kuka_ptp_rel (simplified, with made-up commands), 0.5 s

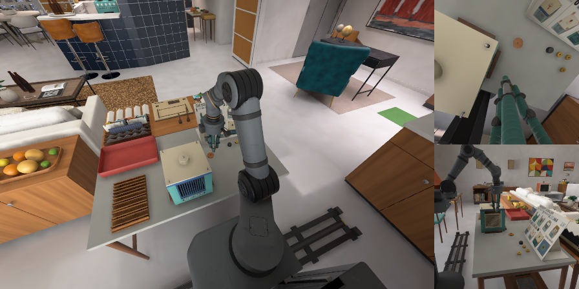R joints 29 -32 25 109 -13 53 -79, 544 -54 232, 0 1 -100, 92 -39 0, 25. Torso joints 821. Base. Camera 13 140 874, 62 -25 -74, -37 -93 0

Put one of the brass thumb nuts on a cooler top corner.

PTP_REL {A1 1.84, A2 -9.06, A3 -8.63, A4 8.43, A5 -0.18, A6 0.13, A7 -28.03}
GRIP(0.0)
